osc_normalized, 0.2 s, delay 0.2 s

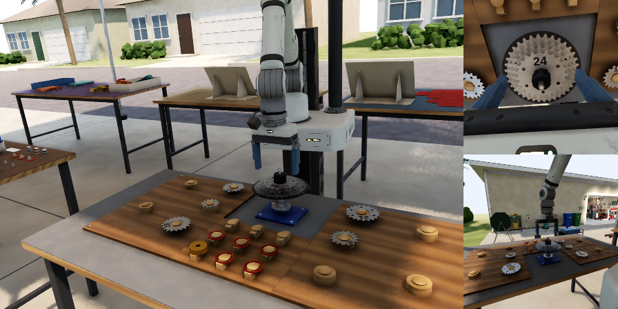R 517 86 142, 1 0 -100, -19 -98 0, 102. Base. Camera 1446 383 514, -86 -40 -32, -39 92 -9

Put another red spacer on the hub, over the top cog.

[0.273, -0.051, -0.103, 0.001, 0.003, 0.007, -0.04, 0.000, 0.000, 0.000]
